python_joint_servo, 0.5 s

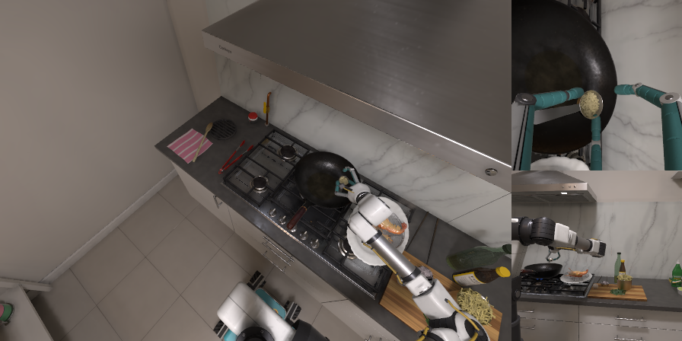R joints 70 38 -82 115 37 -55 105, 680 43 209, 62 47 -62, 78 -44 45, 52, tips 0 -30 200, 33 19 199, -26 14 199. Torso joints 467. Base. Camera 33 35 1074, 42 34 -84, 63 -78 -1
arm.servo_j([1.223, 0.655, -1.426, 2.006, 0.642, -0.961, 1.830])
arm.gripper.move(0.052)
arm.move_thumb(0.000, -0.030, 0.200)
arm.move_index(0.033, 0.019, 0.199)
arm.move_middle(-0.026, 0.014, 0.199)
torso.move(0.467)
base.move(0.000, 0.000, 0.000)

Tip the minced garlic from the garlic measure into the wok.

arm.servo_j([1.263, 0.479, -1.543, 1.858, 0.458, -0.891, 1.627])
arm.gripper.move(0.037)
arm.move_thumb(0.000, -0.027, 0.199)
arm.move_middle(-0.023, 0.009, 0.198)
